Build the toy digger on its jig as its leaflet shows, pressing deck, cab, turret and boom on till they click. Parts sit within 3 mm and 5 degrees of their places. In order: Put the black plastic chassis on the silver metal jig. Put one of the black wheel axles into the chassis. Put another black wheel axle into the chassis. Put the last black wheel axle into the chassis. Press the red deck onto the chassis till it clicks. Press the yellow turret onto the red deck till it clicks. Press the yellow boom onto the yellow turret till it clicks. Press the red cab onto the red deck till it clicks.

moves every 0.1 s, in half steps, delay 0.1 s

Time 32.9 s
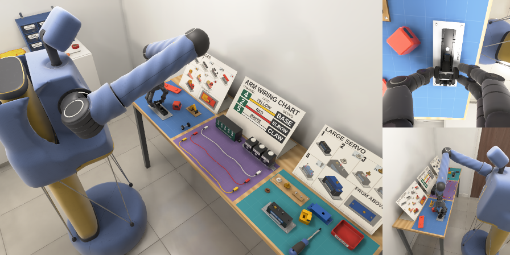C544 R447772597499600499420499439049t500464676i515535678m485536678e505633522

R499508498
R497508499
R498508501
R498508501
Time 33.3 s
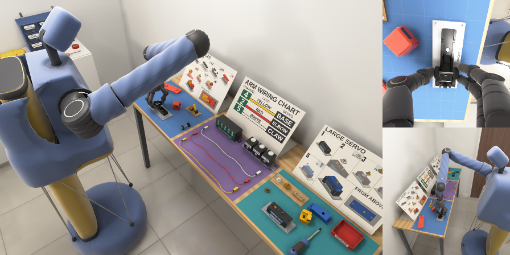C544 R447774596499600499420499439049t500464676i515535678m485536678e505635523

R498510501
R498510501
R498508501
R496508500
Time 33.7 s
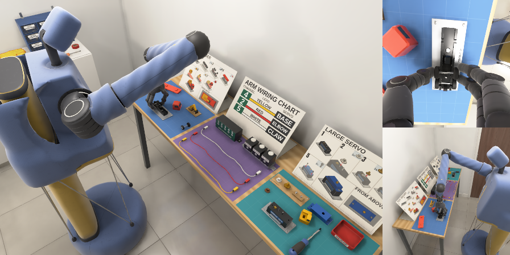C544 R447777596499600499420499439049t500464676i515535678m485536678e506637523

R496508500
R498508501
R498504501
hold
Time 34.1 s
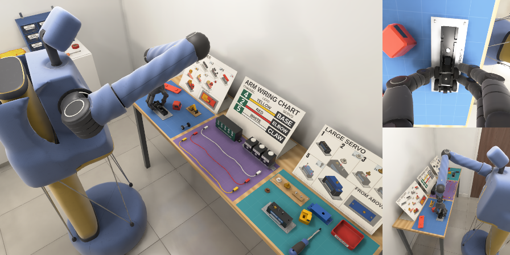C544 R447778597499600499420499439049t500464676i515535678m485536678e506638524

hold
Rt500506499i500496500m500495500
R497498499t500499500i500500501m500500501
Rt500498500i500501500m500501500
Rt500497500i500502500m500503500
R498498501t500497500i500504499m500504499
Rt500497500i500504500m500504500
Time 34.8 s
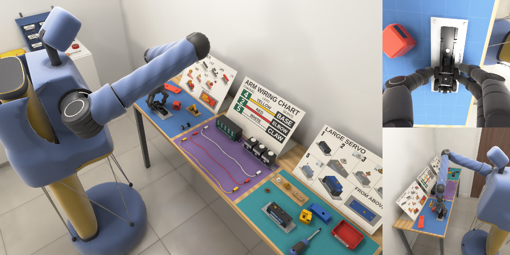C544 R447778596499600499420499439055t500461676i515538678m485539678e506638524

Rt500497500
Rt500497500i500502500
hold
R498496501t500496500i500504500m500504500
R499478498
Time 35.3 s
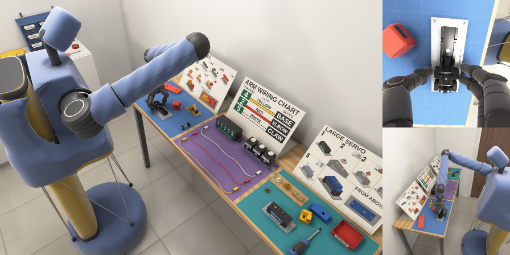C544 R447778596499600499420499439061t500457676i515541678m485541678e506638524

R503458494m500503500e501472481
R519450481e509462461
R536452462498502501500e521466441
R554464444e533474421
